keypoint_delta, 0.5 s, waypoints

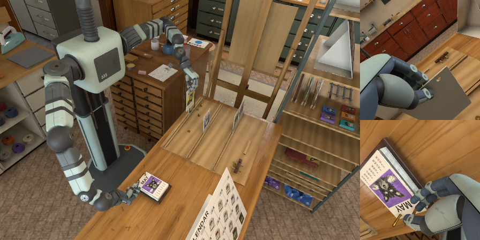R -156 975 538, 51 11 85, 0 99 -12, 16, tips 13 26 105, 20 55 105, 5 53 106, -8 33 55. L 91 767 1011, -2 94 -35, -81 19 56, 0, tips 13 -34 104, 20 -45 105, 5 -43 105, -8 -36 47. Base. Camera 1048, 3 71 71, 100 -4 0

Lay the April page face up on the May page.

R561422660581471414572460439t500499500i500498500m500500500r500500500 L518522428504474446491462439t502485494i499506498m500508496r500500500 B500500500
